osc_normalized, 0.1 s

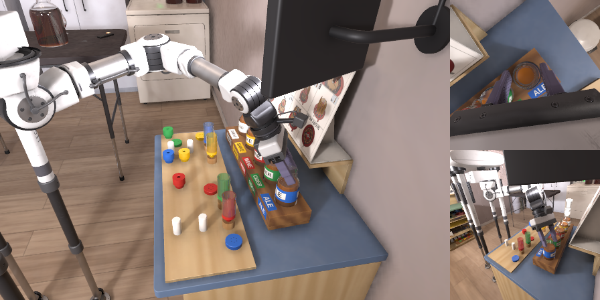R 856 -54 138, 49 -13 -86, -25 -97 0, 51. Base. Camera 674 -652 606, 3 83 -56, 100 -3 1

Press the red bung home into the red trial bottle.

[-0.009, 0.003, 0.075, 0.002, 0.007, 0.000, 0.08, 0.000, 0.000, 0.000]
